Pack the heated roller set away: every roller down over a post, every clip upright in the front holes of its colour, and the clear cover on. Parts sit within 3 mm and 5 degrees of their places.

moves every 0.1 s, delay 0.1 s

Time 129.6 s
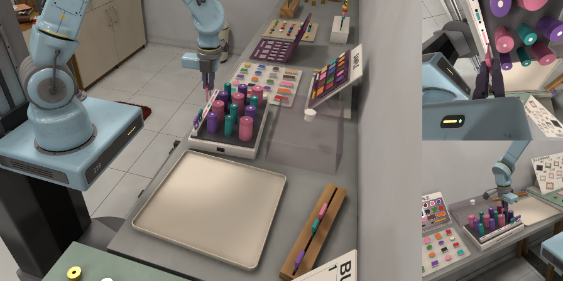C537 R497625478501600500596499474006e444512467

R498528503
hold
R499500500
hold
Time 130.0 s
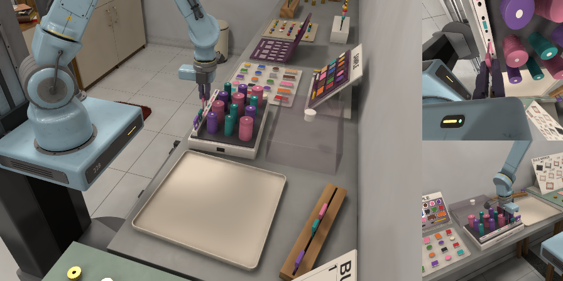C537 R496633479501600500597499474006e449516471

hold
R500504500
R500510500
R500511501
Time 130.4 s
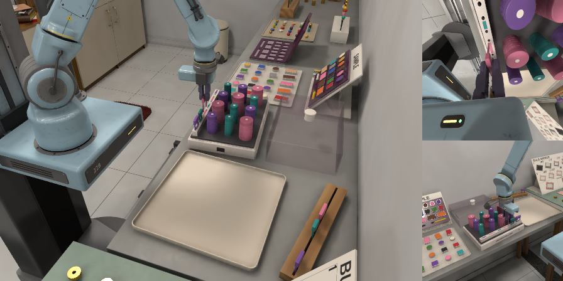C537 R496635479501600500597499474006e449516471

R500509500
R500505500
R500502500
hold
